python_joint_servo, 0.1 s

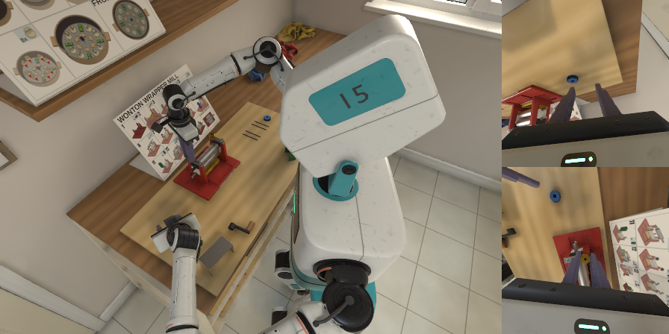R joints -49 147 42 85 -53 73 166, 520 -256 1009, 0 0 -100, 72 -70 0, 22. L joints 85 34 -95 109 -125 47 41, 538 -15 939, 49 -51 -71, 72 69 0, 50. Torso joints 354. Base. Camera 214 401 1773, 8 -64 -77, -99 -12 0
right.servo_j([-0.863, 2.570, 0.729, 1.479, -0.929, 1.281, 2.900])
right.gripper.move(0.022)
left.servo_j([1.483, 0.601, -1.650, 1.905, -2.174, 0.817, 0.721])
left.gripper.move(0.050)
torso.move(0.354)
base.move(0.000, 0.000, 0.000)

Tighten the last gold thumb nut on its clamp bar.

right.servo_j([-0.863, 2.568, 0.729, 1.482, -0.930, 1.282, 2.896])
right.gripper.move(0.037)
